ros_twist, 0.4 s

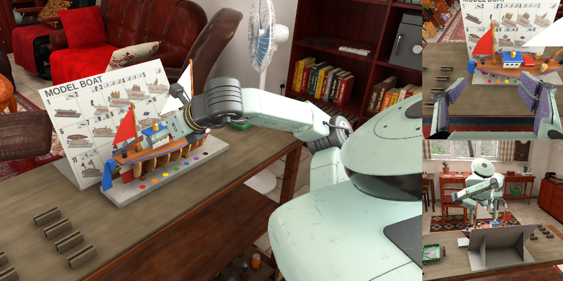R 622 225 228, 70 32 -64, 41 -91 -1, 100. Base. Camera -100 396 653, 80 -33 -51, -37 -93 2

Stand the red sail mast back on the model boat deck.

finished: true
